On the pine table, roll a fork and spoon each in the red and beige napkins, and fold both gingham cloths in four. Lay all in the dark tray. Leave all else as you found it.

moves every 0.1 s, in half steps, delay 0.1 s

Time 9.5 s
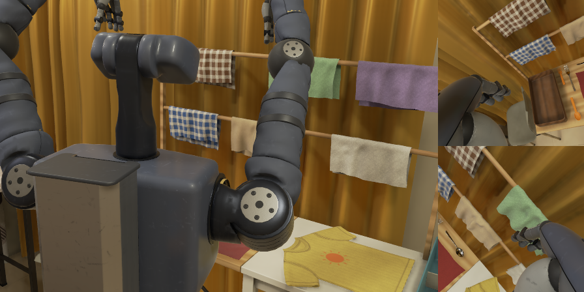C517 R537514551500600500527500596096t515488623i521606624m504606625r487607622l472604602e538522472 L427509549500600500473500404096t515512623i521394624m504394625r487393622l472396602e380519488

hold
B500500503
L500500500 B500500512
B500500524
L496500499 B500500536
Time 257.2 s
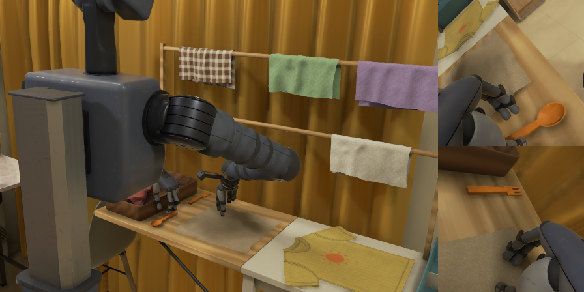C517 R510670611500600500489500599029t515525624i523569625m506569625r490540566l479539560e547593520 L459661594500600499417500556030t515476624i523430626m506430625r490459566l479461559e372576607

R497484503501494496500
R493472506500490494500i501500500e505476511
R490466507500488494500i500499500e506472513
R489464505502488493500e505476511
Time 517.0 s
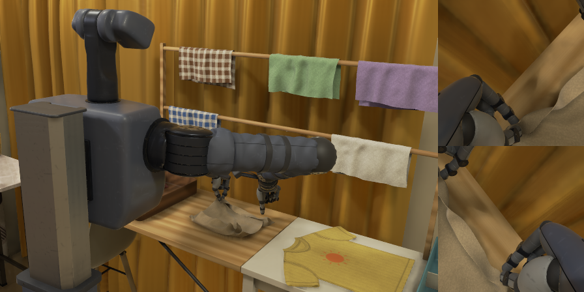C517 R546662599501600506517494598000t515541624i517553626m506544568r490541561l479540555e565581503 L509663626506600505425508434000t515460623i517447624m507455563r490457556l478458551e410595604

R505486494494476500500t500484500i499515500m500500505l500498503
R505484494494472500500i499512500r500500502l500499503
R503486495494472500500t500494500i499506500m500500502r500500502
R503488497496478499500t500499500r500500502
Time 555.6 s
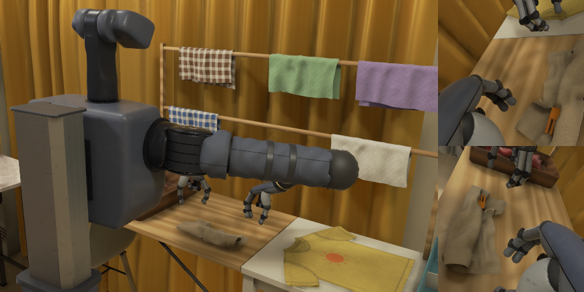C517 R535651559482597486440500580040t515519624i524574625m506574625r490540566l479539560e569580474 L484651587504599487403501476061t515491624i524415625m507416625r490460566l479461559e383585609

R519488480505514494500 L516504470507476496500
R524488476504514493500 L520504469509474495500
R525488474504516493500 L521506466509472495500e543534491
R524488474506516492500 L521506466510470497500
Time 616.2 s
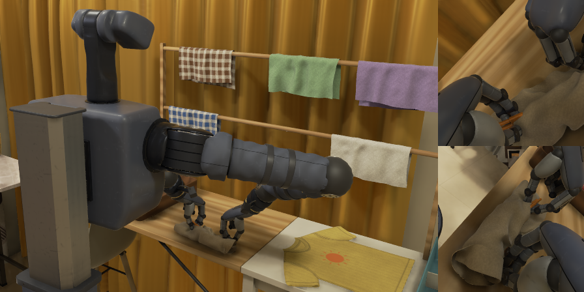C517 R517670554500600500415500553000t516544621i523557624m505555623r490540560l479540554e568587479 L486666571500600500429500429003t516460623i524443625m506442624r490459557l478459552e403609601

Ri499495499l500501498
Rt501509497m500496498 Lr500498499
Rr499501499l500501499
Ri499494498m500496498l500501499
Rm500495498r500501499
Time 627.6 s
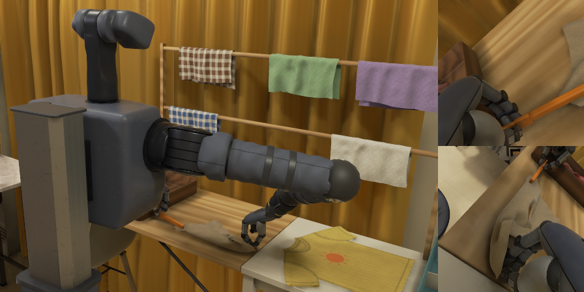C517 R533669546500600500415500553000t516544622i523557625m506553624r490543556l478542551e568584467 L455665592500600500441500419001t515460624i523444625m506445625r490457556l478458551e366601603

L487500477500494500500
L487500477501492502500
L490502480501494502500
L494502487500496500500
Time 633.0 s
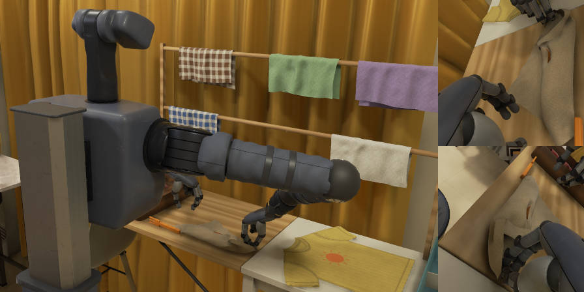C517 R533669545500600500415500553000t516544622i523557625m506553624r490543556l478542551e568584467 L479655587500600501400500503032t515477624i524429625m507430625r491460566l478461560e382582610

L521500500498524501500e526482503
R500500500 L521502500500526500500e530486501
L523504501500526500500e527496500
L524504503500528500500e531502499
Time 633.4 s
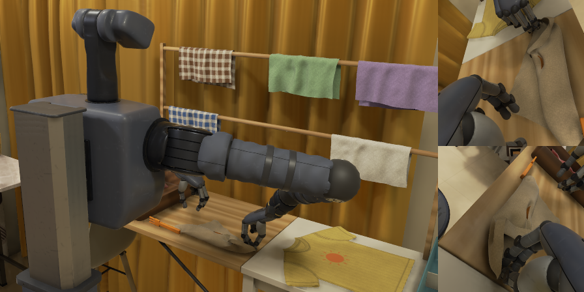C517 R533668546500600500415500553000t516544622i523557625m506553624r490543556l478542551e568584467 L484656588499600500403499523032t515477624i524429625m507430625r491460566l478461560e388578610

Re501498502 L523506501500530500500
L525506501500530500500
L525506501499530498500
L523508501499530498500
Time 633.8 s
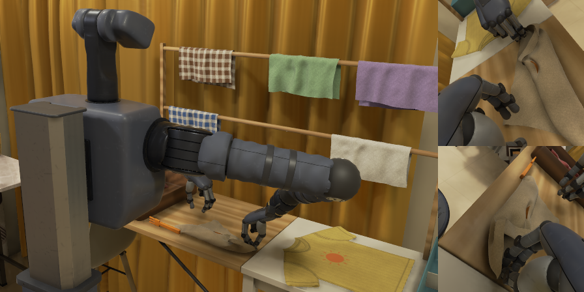C517 R533668546500600500415500553000t516544622i523557625m506553624r490543556l478542551e568584467 L490657588499600500410499544032t515477624i524429625m507430625r491460566l478461560e395581610

L523508501502530499500
L523508501502530499500
L523508501500530500500
L521508500500528500500
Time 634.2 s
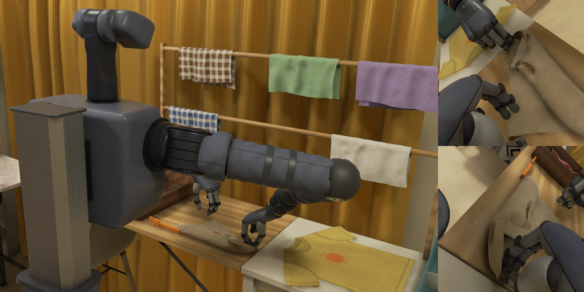C517 R533668546500600500415500553000t516544622i523557625m506553624r490543556l478542551e568584467 L495659588500600500423500563032t515477624i524429625m507430625r491460566l478461560e402588608

L521508500500526500500
L519508501500524500500
L517508501500522500500
L515506502500520500500
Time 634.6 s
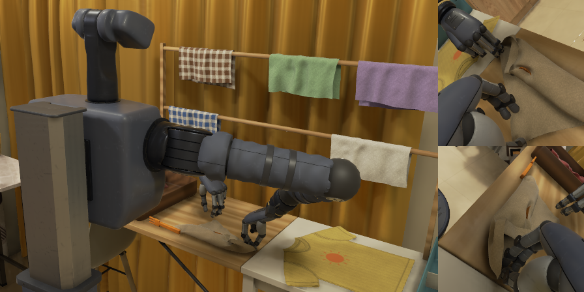C517 R533668546500600500415500553000t516544622i523557625m506553624r490543556l478542551e568584467 L500661588500600500437500577032t515477624i524429625m507430625r491460566l478461560e410592605

L513506500500518500500
L512506498502514499500e524498491
L508504500502510499500
L506502500500508500500
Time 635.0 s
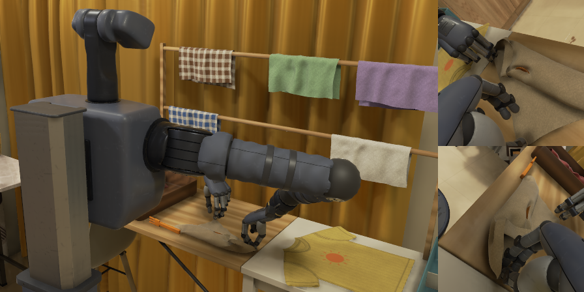C517 R533669546500600500415500553000t516544622i523557625m506553624r490543556l478542551e568584467 L503662588500600500447500585032t515477624i524429625m507430625r491460566l478461560e417594602

L502502501
L502500499500502500500
L500500500
hold
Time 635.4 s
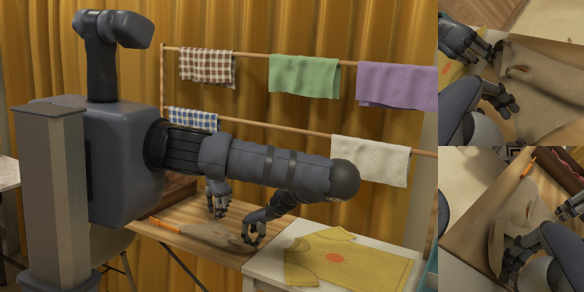C517 R533668546500600500415500553000t516544622i523557625m506553624r490543556l478542551e568584467 L503662588500600500450500586032t515477624i524429625m507430625r491460566l478461560e419594601

hold
L502504499
L503510497
L502518493
L503522491
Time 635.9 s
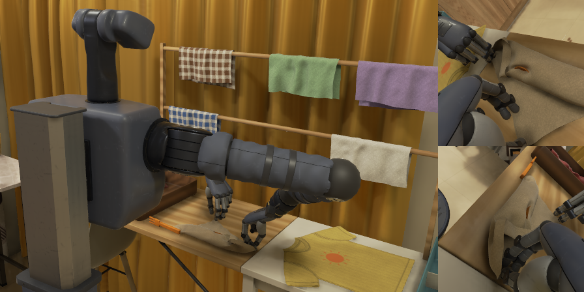C517 R533668546500600500415500553000t516544622i523557625m506553624r490543556l478542551e568584467 L504663588500600500450500586032t515477624i524429625m507430625r491460566l478461560e419595601

L505524490
L506524492
L505520494
L503512495
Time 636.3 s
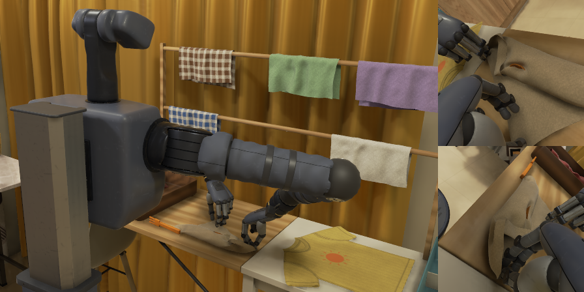C517 R533668546500600500415500553000t516544622i523557625m506553624r490543556l478542551e568584467 L505669586500600500450500586032t515477624i524429625m507430625r491460566l478461560e421598599

L499506498t501496500i499501500m500502500l501500499
Lt501490498i499503499m500504499r500499498l501500497
Lt501484497i499506499m499507498r500500497
Lt501485496i499507499m499507498
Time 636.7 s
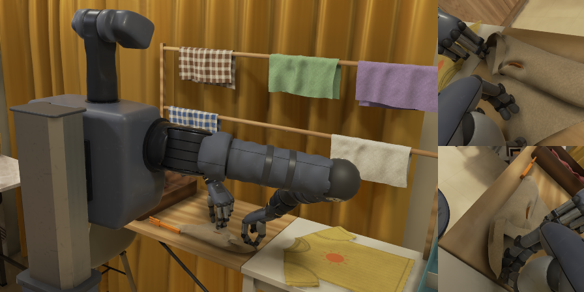C517 R533668545500600500415500553000t516544622i523557625m506553624r490543556l478542551e568584467 L505670586500600500450500586028t515474624i523430625m507432625r491460565l479461559e422599598

Li500506500r500500497l501500497
Lt501494498i500505499m500504499r500500497
Lt500499501i500503500m500502500
Lt499512504i501496501m501495502r499500504l499500504
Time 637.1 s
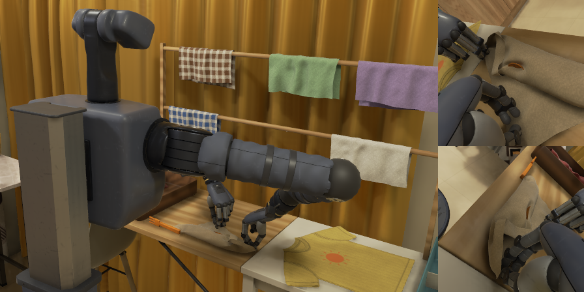C517 R533668545500600500415500553000t516544622i523557625m506553624r490543556l478542551e568584467 L505670585500600500450500586007t516460620i523437624m506439623r491460562l479461555e422599598

Lt499506503i500499501m500498502r499499504l499500504
Lt500497500i500503500m500502500r499499500l500499501
Lt499502501i500500501m500501501r500500502l500500502
Lt500501501i500498501m500499501
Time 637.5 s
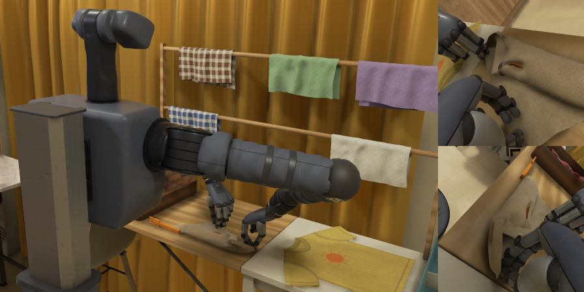C517 R533668546500600500415500553000t516544622i523557625m506553624r490543556l478542551e568584467 L505670586500600500450500586013t516465623i523437624m506438624r490460564l478461558e422599598

Lt500496499i500502500m500501500r500500501l501500500
Lt501488496i500505499m500505498r500500497l501500497
Lt501487496m500506498
Lt501491497i499506498m500505498r500500497l501500497
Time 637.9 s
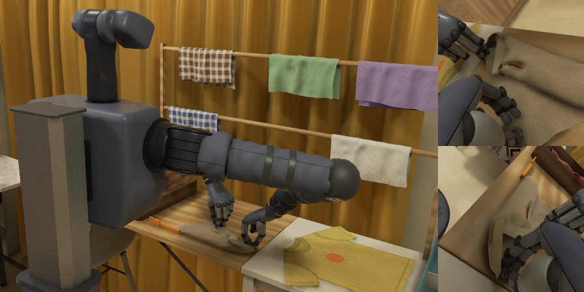C517 R533668546500600500415500553000t516544622i523557625m506553624r490543556l478542551e568584467 L505670586500600500450500586006t516460622i523438625m506440624r490460564l479461558e421599598

Lt501495499m500503499r500500497l501500498
Li499504499m500503499l500500498
Lt500497499r500500497l500500498
Lt498513505i501498502m500497503r500500505l500500505
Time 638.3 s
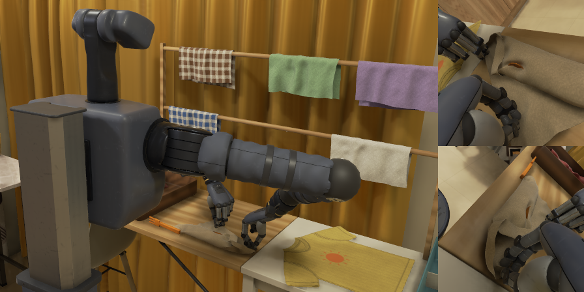C517 R533668546500600500415500553000t516544622i523557625m506553624r490543556l478542551e568584467 L505670585500600500450500586000t517452620i523441624m506444622r490460561l479461555e422599598

Li501500502
Lt499506502i500498500m500498501r500499505l500500504
Lt501491497i500503499m500504498r500499499l500499499
Lt502482494i499506498m500508497r500500497
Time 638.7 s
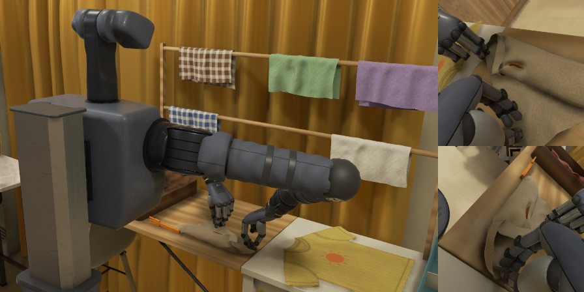C517 R533668546500600500415500553000t516544622i523557625m506553624r490543556l478542551e568584467 L505670586500600500450500586006t515462624i523441625m506442625r490460565l479461559e422599598

Li499507498r500500497l501500497
Lt501491497r500500497l501500498
Lr500500497l501500498
Lt499507503i501500501m500500502r500500504l500501503
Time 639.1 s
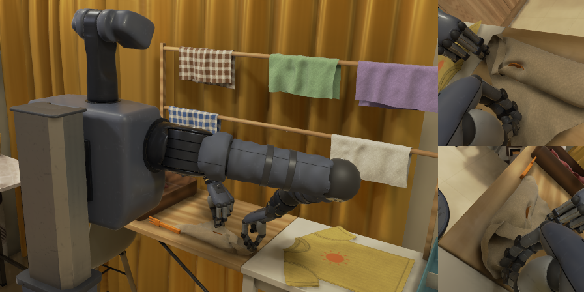C517 R533668545500600500415500553000t516544622i523557625m506553624r490543556l478542551e568584467 L505670585500600500450500586000t516452621i523442624m506446624r490460561l479460556e422599598

Lt499505503i501497501m500502501
Lt499503503m500503501
Lt499499501m500504500
Lt499497500m500505500
